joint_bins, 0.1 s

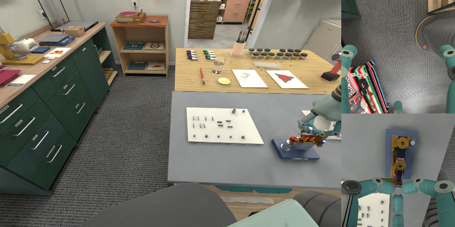R joints 122 105 -106 105 134 -133 -85, 260 -612 147, 1 -2 -100, -70 71 -2, 13, tips 0 -15 132, 13 7 132, -12 7 133. L joints 3 135 5 99 -79 109 -115, 336 443 398, 0 0 -100, 0 -100 0, 142, tips 0 82 147, 71 -41 147, -71 -41 147. Torso joints 408. Base. Head -18 45. Camera 100 -26 565, 67 -22 -71, -31 -95 0

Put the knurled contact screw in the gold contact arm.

127 128 128 128 128 128 128 25 128 128 128 128 128 128 128 128 128 128 128 128 128 128 128 128 255 128 128 128 128 128 128 128 128 128 128 128 128 128 128 128
